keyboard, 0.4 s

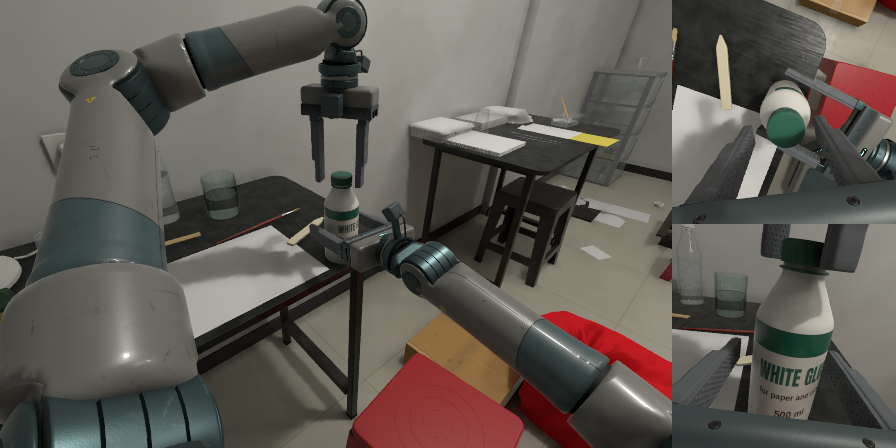R 2 360 624, -55 15 82, 83 0 55, 99. L 7 250 613, 0 100 0, 93 0 -36, 70. Camera 437, 0 50 87, 100 0 0

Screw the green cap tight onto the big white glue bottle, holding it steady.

R> d24 r7 s36 z29 L> r39
